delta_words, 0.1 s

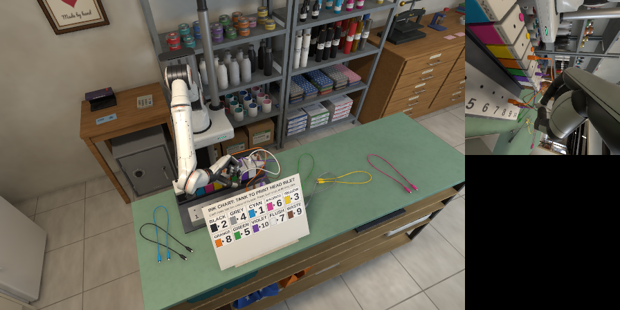R -23 930 726, 79 62 0, 1 0 100, 0, tips 25 53 154, 26 79 156, 9 64 89, -14 60 79, -31 59 72. Base. Camera 1960, -5 73 69, 100 7 0

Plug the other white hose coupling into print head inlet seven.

R down 18 tipnear 1t503522488i505479488m500500500r500500500l501500500 B500500500
